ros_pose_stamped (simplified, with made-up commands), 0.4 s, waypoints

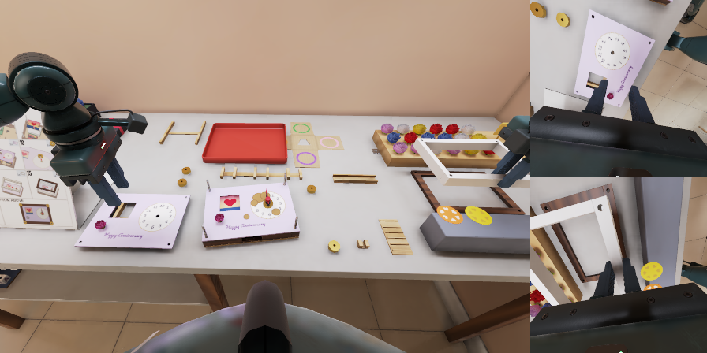R 462 -513 113, 0 0 -100, -100 3 0, 15. L 407 285 132, 0 0 -100, -99 -12 0, 36. Base. Head 0 44. Camera 112 0 457, 72 0 -69, 0 -100 0
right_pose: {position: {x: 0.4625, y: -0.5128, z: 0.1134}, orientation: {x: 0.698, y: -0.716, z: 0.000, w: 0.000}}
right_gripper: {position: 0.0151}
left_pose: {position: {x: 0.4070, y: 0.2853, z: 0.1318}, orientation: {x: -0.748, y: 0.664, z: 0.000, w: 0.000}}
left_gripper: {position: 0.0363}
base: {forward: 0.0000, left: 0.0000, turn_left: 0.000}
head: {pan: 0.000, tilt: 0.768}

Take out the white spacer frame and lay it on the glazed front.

right_pose: {position: {x: 0.4685, y: -0.5428, z: 0.0554}, orientation: {x: 0.697, y: -0.717, z: 0.005, w: 0.000}}
right_gripper: {position: 0.0003}
left_pose: {position: {x: 0.4064, y: 0.2851, z: 0.1313}, orientation: {x: -0.748, y: 0.664, z: 0.001, w: 0.000}}
base: {forward: -0.0002, left: 0.0001, turn_left: 0.000}
